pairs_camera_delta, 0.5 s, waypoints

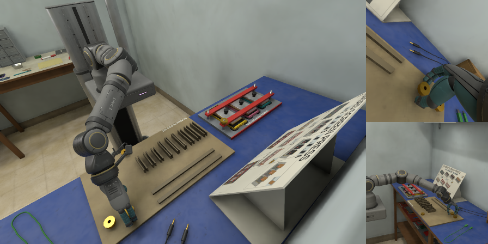R -150 246 481, 8 76 65, 49 53 -69, 39, tips 13 14 104, 20 65 105, 6 66 105. Base. Camera 1288, -9 -76 -64

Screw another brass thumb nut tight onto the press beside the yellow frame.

position x=+0 y=+0 z=+0 grip=-14 thumb thumb_x=+0 thumb_y=+6 thumb_z=+0 index index_x=+0 index_y=-7 index_z=+0 middle middle_x=+0 middle_y=-8 middle_z=+0 | base forward=+0 left=+0 turn_left=+0.0
